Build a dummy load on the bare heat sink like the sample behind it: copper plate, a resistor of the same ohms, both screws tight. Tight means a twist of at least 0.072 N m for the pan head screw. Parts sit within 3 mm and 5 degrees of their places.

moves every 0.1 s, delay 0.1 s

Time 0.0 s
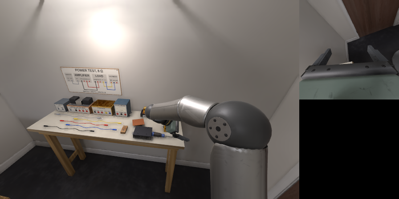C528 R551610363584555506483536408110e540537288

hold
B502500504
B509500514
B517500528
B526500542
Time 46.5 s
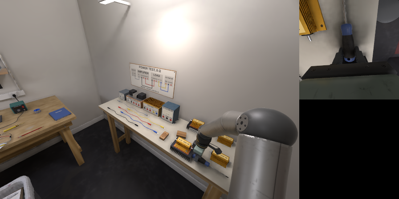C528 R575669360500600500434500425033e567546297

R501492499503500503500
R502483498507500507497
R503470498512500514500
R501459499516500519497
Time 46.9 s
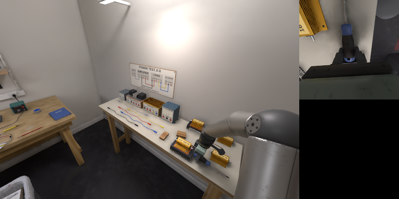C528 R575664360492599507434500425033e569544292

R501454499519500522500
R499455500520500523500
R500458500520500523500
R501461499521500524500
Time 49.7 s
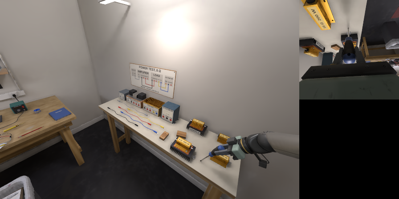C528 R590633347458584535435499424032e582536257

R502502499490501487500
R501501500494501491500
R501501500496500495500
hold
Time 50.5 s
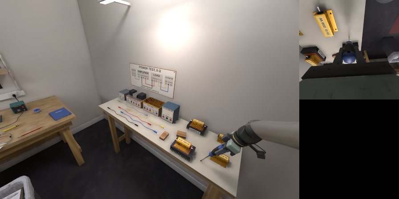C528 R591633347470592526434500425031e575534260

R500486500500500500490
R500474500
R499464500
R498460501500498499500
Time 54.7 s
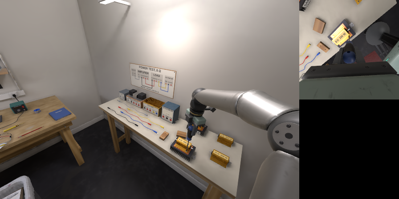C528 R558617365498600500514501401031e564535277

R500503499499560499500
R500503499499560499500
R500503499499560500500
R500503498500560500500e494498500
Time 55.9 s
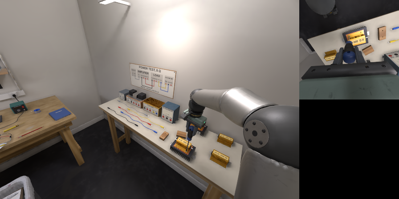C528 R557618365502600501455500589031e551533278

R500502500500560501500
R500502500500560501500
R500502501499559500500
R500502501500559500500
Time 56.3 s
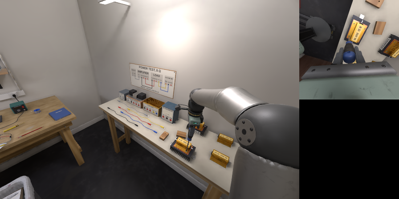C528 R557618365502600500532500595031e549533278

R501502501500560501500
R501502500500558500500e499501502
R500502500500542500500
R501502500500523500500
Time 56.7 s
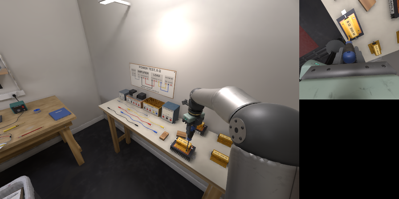C528 R557618365501600498592500539031e547533280

R500502500500515500500
R500502500500513500500
R500502500500512500500
R500502500500512500500
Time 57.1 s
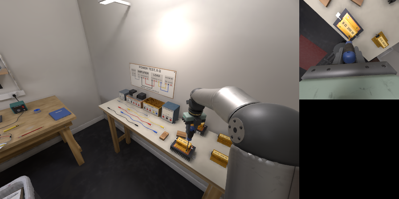C528 R557618365500600498599500514031e547533280

R500502500500512500500
R501503500500513500500e492501502
R501503500500513500500e481501505
R500502500500510499500e477501505
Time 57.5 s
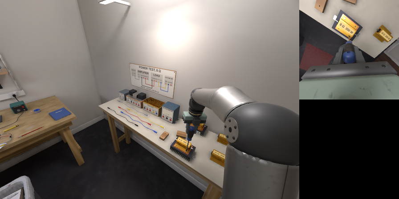C528 R557618365499600498600501495031e543533281

R500502500500505499500
hold
R501502500
hold
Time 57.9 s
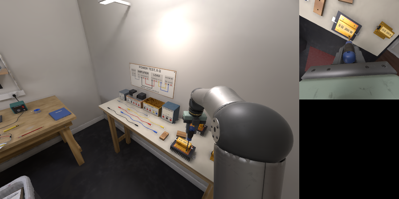C528 R557618365499600498600500491031e539534281

R500501500
R500497500
R500495500500491500500
R500496500500468500500
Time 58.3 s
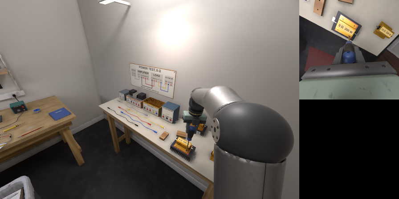C528 R557617365500600498600500496031e540533281

R500498500500449500500
R500499500500442500500
R499500499500441500500
R499500499500441500500
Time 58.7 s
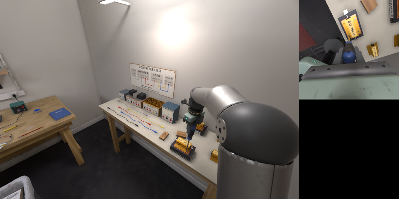C528 R557616365501600499578500563031e541533280

R500499499500441500500
R500499499500441500500
R500500499500441500500
R500500499500441500500
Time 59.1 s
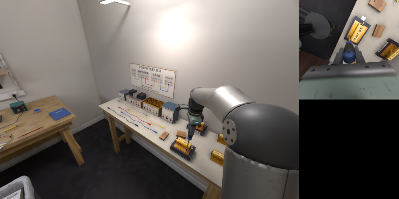C528 R557616364502600500488500599031e544532278

R500500500500441500500
R501500500500441500500
R501500499500441500500
R501500499500441500500
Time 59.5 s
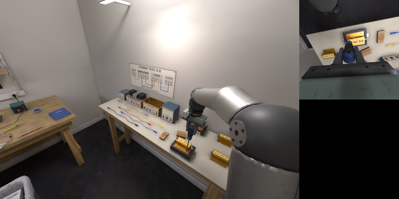C528 R557616364501600502415500553031e546532277

R500500500500441499500
R501500500500441499500
R501500500499441500500
R501500500499441500500
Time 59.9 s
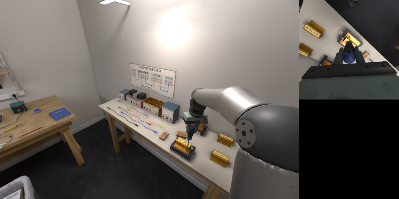C528 R558616364500600501406500467031e548532277

R501500501500441500500
R500499500501440500500
R500500501500440500500
R500500501500441500500
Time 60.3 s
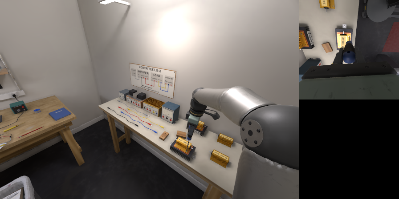C528 R558616364499600501468500405031e551533277

R501500501500441500500
R501499500500441500500
R500500501500441500500
R499500501500441500500
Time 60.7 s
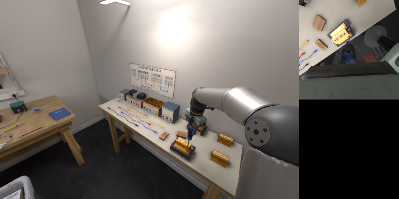C528 R558616365498600499544500410031e553533278

R499500500500445500500
R499500500500457500500
R500500500500466500500
R500500500500469500500
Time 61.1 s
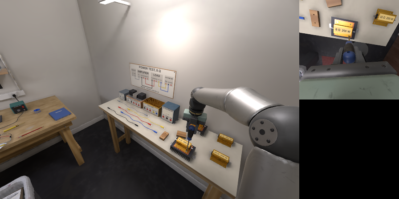C528 R558616365500600498595500469031e556534279

R499501500500476500500e512503500
R500505500500488500500
R501507500500508501500
R500505500500535500500
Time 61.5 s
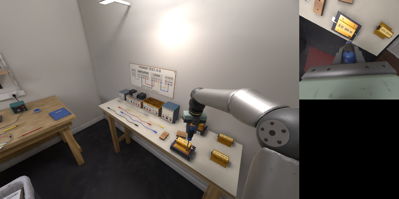C528 R557618365499600498599500485031e560535279

R500503500500553500500
R501503500500559500500
R501503499500560500500
R501503499500560500500
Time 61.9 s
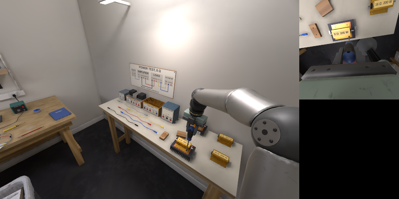C528 R558618365498600499555501417031e556534278

R500503499499560500500
R500503500499560499500
R500503499499560499500
R500503499499560500500
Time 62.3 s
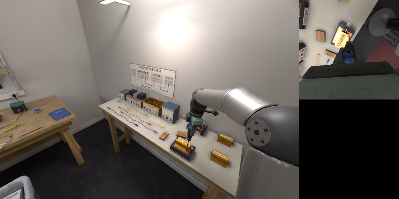C528 R558618365498600501469500405031e553533278

R500503499499561500500
R500503499499561500500
R499503499499560500500
R499503499499560500500
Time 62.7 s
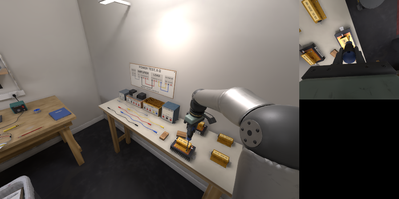C528 R557618365499600502406500465031e549532277

R499503499499560500500
R499503499499560500500
R499503500499560500500
R500503500499560501500
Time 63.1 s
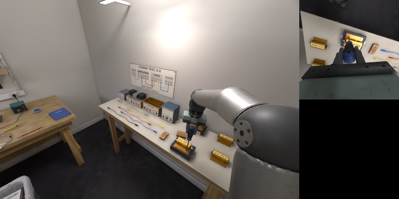C528 R557618364501600502409500541031e547532277

R500503500499560501500
R499503500499561500500
R499503500499560500500
R500503500500560501500
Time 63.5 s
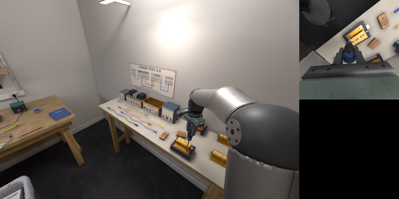C528 R557618365502600501487500599031e544533279

R500503500500560501500
R500503501499561500500
R500503501499561500500
R500503501500560500500
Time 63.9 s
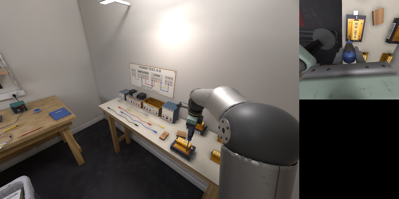C528 R557618365501600499561500579031e542533280

R500503500500560500500
R501503500500560500500
R501503500500548500500
R500503500500525500500
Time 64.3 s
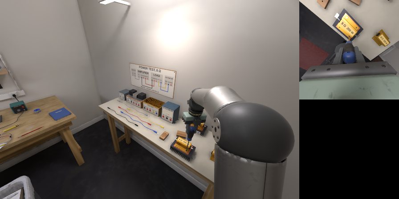C528 R557618365500600498600500498031e539534281

R500503500500508500500
hold
hold
R500499500
R500495500500496500500
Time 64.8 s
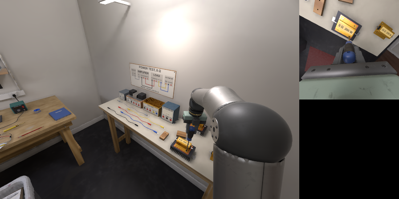C528 R557618365499600498600500491031e539534281

R499495500500476500500
R499497500500453500500
R499499500500443500500
R500500500500441500500
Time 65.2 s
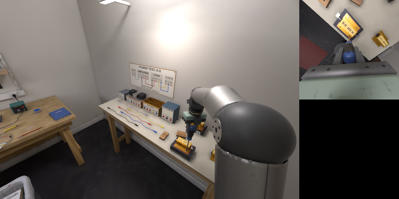C528 R557616365500600498596500527031e540533280

R499500500500441500500
R499500499500441500500
R500499499500441500500
R500500499500441500500
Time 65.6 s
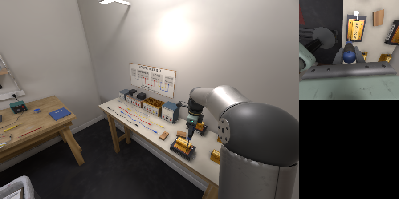C528 R557616365502600499529500596031e543533279

R500500499500441500500
R500500499500441500500
R501500499500441500500
R501500499500441500500
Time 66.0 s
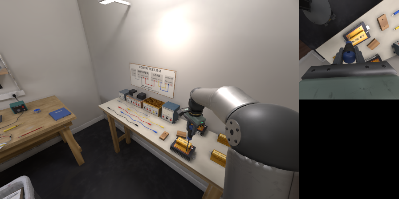C528 R557616364502600501443500582031e545532277

R501499500500441500500
R501499500500441500500
R501500500500441500500
R501500500500441500500
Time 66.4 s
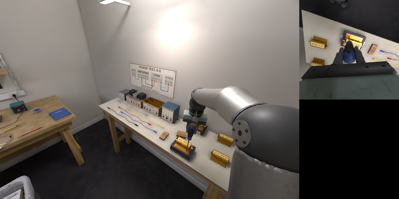C528 R557616364500600502402500517031e547532277

R500500500500440500500
R500500500500441500500
R501500501500441499500
R501500501500441499500
